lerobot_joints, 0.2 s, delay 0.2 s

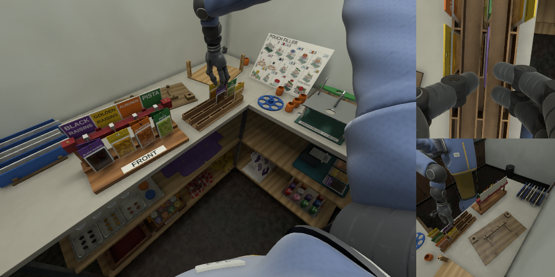R joints 121 30 -134 86 -70 18 -67, 901 -343 167, 8 -17 -98, -89 -45 1, 14, tips 0 -19 176, 15 17 178, -15 18 178. Torso joints 640. Base. Camera 133 -32 634, 64 -21 -74, -32 -95 0
{"j1.pos": 120.6, "j2.pos": 29.6, "j3.pos": -133.6, "j4.pos": 85.7, "j5.pos": -70.1, "j6.pos": 18.0, "j7.pos": -66.6, "grip.pos": 9, "thumb_x.pos": 0.0, "thumb_y.pos": -19.0, "thumb_z.pos": 176.4, "index_x.pos": 15.2, "index_y.pos": 17.5, "index_z.pos": 178.0, "middle_x.pos": -15.2, "middle_y.pos": 17.7, "middle_z.pos": 178.2, "t1.pos": 639.6, "forward.pos": 0.0, "left.pos": 0.0, "turn_left.pos": 0.0}

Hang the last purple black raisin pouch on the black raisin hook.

{"j1.pos": 119.8, "j2.pos": 29.9, "j3.pos": -133.5, "j4.pos": 86.1, "j5.pos": -69.5, "j6.pos": 16.9, "j7.pos": -65.5, "grip.pos": 9, "thumb_x.pos": 0.0, "thumb_y.pos": -19.1, "thumb_z.pos": 176.4, "index_x.pos": 15.2, "index_y.pos": 17.6, "index_z.pos": 178.0, "middle_x.pos": -15.2, "middle_y.pos": 17.8, "middle_z.pos": 178.2, "t1.pos": 639.6, "forward.pos": 0.0, "left.pos": -0.1, "turn_left.pos": 0.0}
